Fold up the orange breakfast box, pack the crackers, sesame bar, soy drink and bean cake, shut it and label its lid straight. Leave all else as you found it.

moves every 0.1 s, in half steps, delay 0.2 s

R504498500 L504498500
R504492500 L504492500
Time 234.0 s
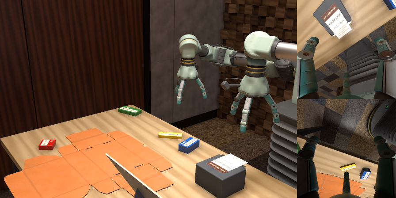C520 R544628625500600500547500412142t500418647i571541647m429541647e590593673 L582607508500600500453500588142t500582647i571459647m429459647e632550458

R504478500e496484496 L504478500e496484502
R502458500e496464496 L502460500e496464502
R502442500e496448496 L502442498e496446502
R502436500e496440496 L502436498e498440502
R504440500e498442498 L504440498e496444502
R504452498e498454498 L504452500e496456502
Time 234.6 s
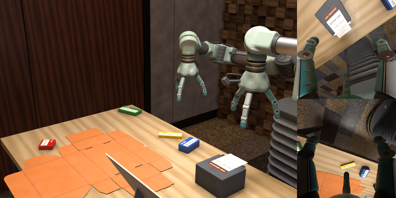C520 R544624625500600500547500412142t500418647i571541647m429541647e590588673 L582602508500600500453500588142t500582647i571459647m429459647e632545458

Le496474502
hold
R502494500
hold
hold
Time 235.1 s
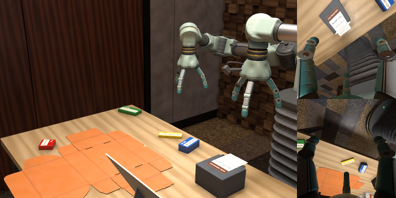C520 R544616625500600500547500412142t500418647i571541647m429541647e590580673 L582594508500600500453500588142t500582647i571459647m429459647e632537458

hold
R495506484500496500500t500506500i495497500m505497500
R484516469500490500500t500512500i490494500m510494500e474514478
R475526456500486500500t500511500i490494500m510494500e464518466 L502498498
R471528450500484502500t500509499i491495499m509495499e459514461
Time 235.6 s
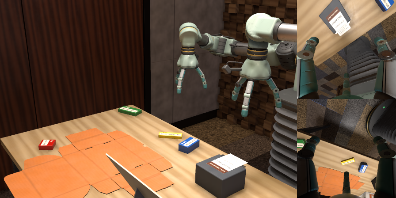C520 R544616625500600500548500412142t500419647i570540647m430540647e590580673 L582594508500600500453500588142t500582647i571459647m429459647e632537458

R471530448500484502500t500506500i491495500m509495500e459516459
R473530448500484502500t500505500i490495500m510495500e461518458
R473530448500484502500t500506500i490494500m510494500e461516456
R471530448500484500500t500507500i490494500m510494500e461516454
R471530448500484500500t500508500i490494500m510494500
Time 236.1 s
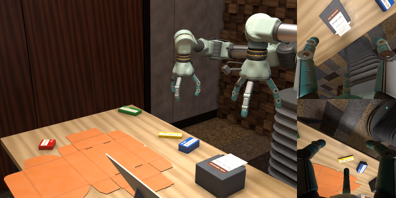C520 R538622615500600500557500418108t500435647i552530647m448530647e583583666 L582594508500600500453500588142t500582647i571459647m429459647e632537458

R471530448500484500500t500508500i496498500m504498500
R471530448500484502500t500508500i496498500m504498500
R471530448500484502500t500508500i497498500m503498500
R471530448500484502500t500503500i499500500m501500500
R471530448500484500500t500505499i488493498m512493498
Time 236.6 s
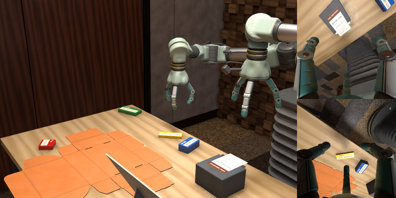C520 R531629605500600500565500424085t500447647i543525647m457525647e576586658 L582594508500600500453500588142t500582647i571459647m429459647e632537458

R471530448500484502500t500503500i499499500m501499500e469512448
R471530448500484502500t500508500i492495499m508495499e471506450
R471530450500484502500t500502501i504502501m496502501e473508450
R473532452500486500500
R480544465500490500500t500498500
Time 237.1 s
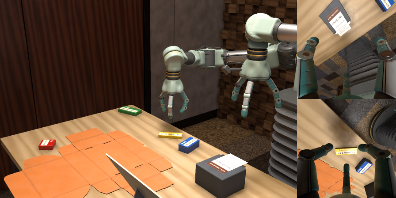C520 R525636595500600500573500432068t500455647i535520646m465520646e570589648 L582594508500600500453500588142t500582647i571459647m429459647e632537458

R489554479
R497546492
hold
hold
hold
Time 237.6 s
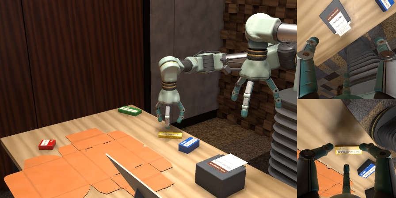C520 R521645590500600500577500436075t500454647i539523647m461523647e568593642 L582594508500600500453500588142t500582647i571459647m429459647e632537458

hold
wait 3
R504494500
R506492500
hold
hold
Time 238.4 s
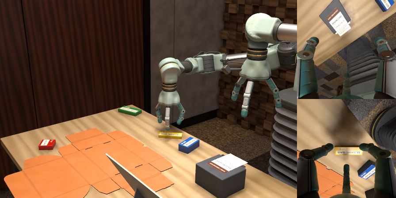C520 R521645590500600500577500436075t500454647i539523647m461523647e568594642 L582594508500600500453500588142t500582647i571459647m429459647e632537458

hold
hold
R506512502500502500500
R508528503500504500500
R510540503
R506544502
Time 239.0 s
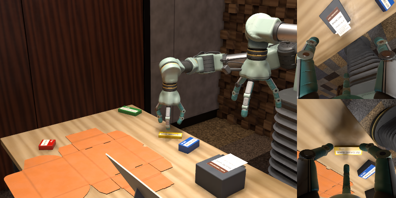C520 R522645590500600500577500436075t500454647i539523647m461523647e568594642 L582594508500600500453500588142t500582647i571459647m429459647e632537458

R504540500
R504536500
R504528500
R504524500
R502514500
